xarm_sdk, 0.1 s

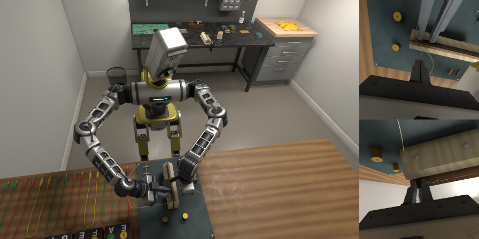R 558 -28 956, 1 82 -58, -100 1 0, 14. L 560 44 960, 0 0 -100, -100 2 0, 1. Base. Camera 915 -106 1808, -67 19 -72, 20 98 7
right.set_servo_cartesian([558.1, -28.0, 955.7, -180.0, 54.8, -90.7])
right.set_gripper_position(107)
left.set_servo_cartesian([559.5, 43.6, 960.0, 179.9, 0.2, -91.0])
left.set_gripper_position(6)
base.move(0.0, 0.0, 0.0)

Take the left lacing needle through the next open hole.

left.set_servo_cartesian([558.6, 38.2, 960.6, 180.3, 0.5, -91.1])
left.set_gripper_position(0)
base.move(-0.1, 0.0, 0.0)
